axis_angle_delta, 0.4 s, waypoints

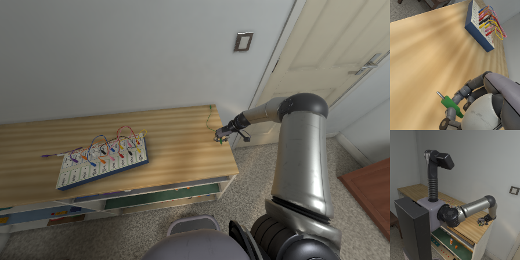R 499 -208 56, 0 -1 -100, 12 99 -1, 0, tips 15 29 89, 16 47 91, 6 37 55, -8 34 49. Base. Head -8 52. Camera 126 -13 672, 61 -8 -79, -14 -99 0

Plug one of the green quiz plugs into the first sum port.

position: 2.5 0.7 12.8; rotation: -0.49 -0.62 -0.61 8.0; gripper: 0.0; thumb: 0.2 1.5 -0.8; index: 0.3 -1.5 -1.0; middle: 0.0 0.1 -0.2; ring: 0.0 0.1 -0.1
base: 0.0 0.0 0.0
